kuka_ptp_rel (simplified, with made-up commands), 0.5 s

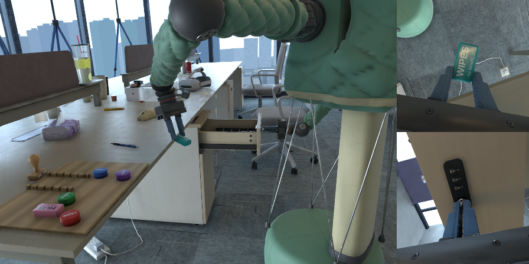R joints 3 63 -71 115 -101 -49 48, 450 -251 605, 87 49 0, 0 0 -100, 4. L joints 70 98 -96 131 84 -84 31, 366 550 803, -32 2 -95, 3 100 1, 33. Torso joints 636. Base. Camera -412 1295 1140, 64 -71 -29, -75 -66 -5

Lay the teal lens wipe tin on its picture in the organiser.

R: PTP_REL {A1 -0.03, A2 -0.05, A3 -0.03, A4 -0.08, A5 -0.10, A6 -0.07, A7 0.03}
R: GRIP(0.1)
L: PTP_REL {A1 1.71, A2 -17.34, A3 -3.13, A4 5.50, A5 -6.71, A6 -0.42, A7 12.06}
L: GRIP(0.1)
SET_torso({t1 1.0})
